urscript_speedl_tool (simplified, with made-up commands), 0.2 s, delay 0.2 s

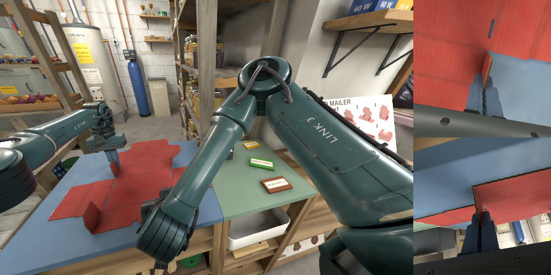R -106 368 262, -19 64 74, -97 -1 -24, 2. L -361 369 415, 4 99 -13, -97 1 -24, 2. Base. Camera 408, 0 51 86, 100 0 0

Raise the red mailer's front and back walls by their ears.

right: speedl(in_tool([-0.032, 0.003, 0.004, -0.01, 0.71, 0.02]), a=5)
right: rq_move(247)
left: speedl(in_tool([0.028, -0.001, -0.017, 0.00, -0.40, -0.01]), a=5)
left: rq_move(247)
set_base([0.000, 0.000, 0.00])
